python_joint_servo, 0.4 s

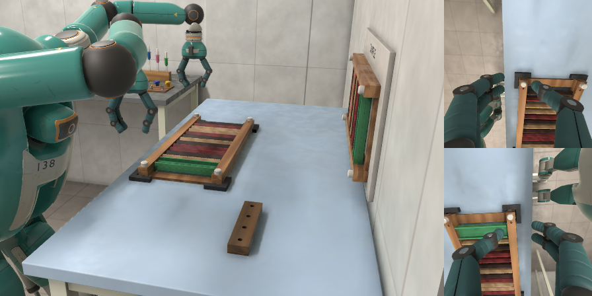R joints 117 15 -65 104 -83 97 115, 283 129 137, 1 0 -100, -100 0 -1, 45, tips 0 -32 146, 12 30 147, -12 30 146. L joints 110 129 -97 91 -74 88 -17, 285 649 142, 1 -1 -100, 100 -1 1, 45, tips 0 31 146, 12 -30 147, -12 -31 147. Torso joints 433. Base. Camera 724 -796 458, -21 91 -35, 97 23 1
right.servo_j([2.036, 0.262, -1.129, 1.820, -1.449, 1.700, 2.008])
right.gripper.move(0.045)
right.move_thumb(0.000, -0.032, 0.146)
right.move_index(0.012, 0.030, 0.147)
right.move_middle(-0.012, 0.030, 0.146)
left.servo_j([1.920, 2.255, -1.695, 1.594, -1.297, 1.538, -0.293])
left.gripper.move(0.045)
left.move_thumb(0.000, 0.031, 0.146)
left.move_index(0.012, -0.030, 0.147)
left.move_middle(-0.012, -0.031, 0.147)
torso.move(0.433)
base.move(0.000, 0.000, 0.000)

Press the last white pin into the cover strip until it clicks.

right.servo_j([2.045, 0.267, -1.109, 1.810, -1.426, 1.709, 2.002])
right.move_thumb(0.000, -0.031, 0.146)
left.servo_j([1.917, 2.243, -1.685, 1.547, -1.295, 1.553, -0.326])
left.move_thumb(0.000, 0.031, 0.145)
left.move_middle(-0.012, -0.030, 0.146)
